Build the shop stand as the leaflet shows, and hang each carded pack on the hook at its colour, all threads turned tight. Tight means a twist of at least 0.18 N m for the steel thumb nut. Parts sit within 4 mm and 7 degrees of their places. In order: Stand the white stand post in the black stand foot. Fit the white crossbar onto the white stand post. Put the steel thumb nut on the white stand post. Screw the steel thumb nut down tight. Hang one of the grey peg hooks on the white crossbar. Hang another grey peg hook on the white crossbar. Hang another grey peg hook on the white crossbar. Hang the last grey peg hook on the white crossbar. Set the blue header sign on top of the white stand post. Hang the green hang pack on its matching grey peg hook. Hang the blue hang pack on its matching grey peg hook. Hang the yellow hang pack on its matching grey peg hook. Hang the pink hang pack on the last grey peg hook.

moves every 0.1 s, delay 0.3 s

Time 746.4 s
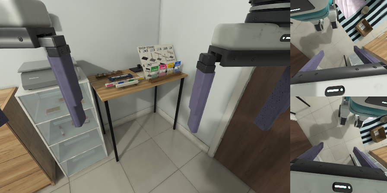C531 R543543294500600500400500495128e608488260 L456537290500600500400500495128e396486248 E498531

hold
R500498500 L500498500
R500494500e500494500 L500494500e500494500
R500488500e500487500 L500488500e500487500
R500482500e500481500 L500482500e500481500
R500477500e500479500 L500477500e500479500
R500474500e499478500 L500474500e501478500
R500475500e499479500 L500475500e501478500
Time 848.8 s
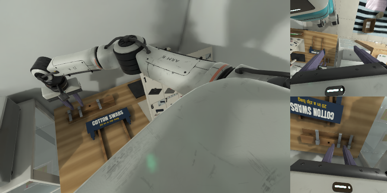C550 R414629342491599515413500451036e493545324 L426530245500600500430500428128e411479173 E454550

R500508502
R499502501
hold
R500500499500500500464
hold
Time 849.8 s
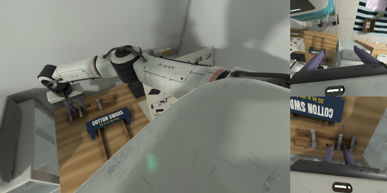C550 R414635343491598515413500451015e492549322 L426530245500600500430500428128e411479173 E454550

hold
R500493500
R500485500
R502476501
R507469502499500500500
R514461504497499500500
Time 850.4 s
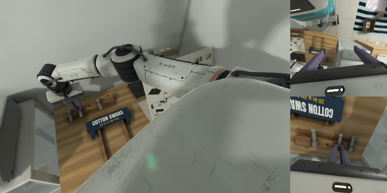C550 R414632343491598515413500451013e492547323 L426530245500600500430500428128e411479173 E454550

R522455506495499500500
R527454509495498500500
R531456512495498499500
R534459514496498499500
R535462516497499499500
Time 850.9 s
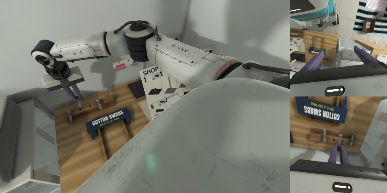C550 R423611346490599510414497449013e504535335 L426530245500600500430500428128e411479173 E454550

R538465519497500499500
R539468522
R540471524e537485510
R542475525
R543478527
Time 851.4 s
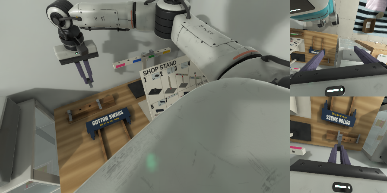C550 R442591356490599505415494448013e523526344 L426530245500600500430500428128e411479173 E454550

R543481529501500500500
R543485531502501500500
R544489532502502499500
R543493534503502499500
R543497535505502499500
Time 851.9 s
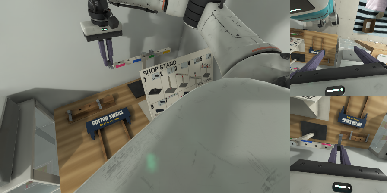C550 R465579371490599506415495448013e544522347 L426530245500600500430500428128e411479173 E454550

R538501532505502499500
R532504527504502499500
R522505519503501500500e515499498
R513505511502501500500e511500498
R505503504
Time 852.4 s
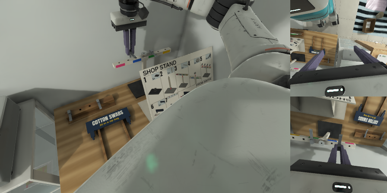C550 R487578388491599513413499451013e559524347 L426530245500600500430500428128e411479173 E454550

hold
hold
hold
hold
hold
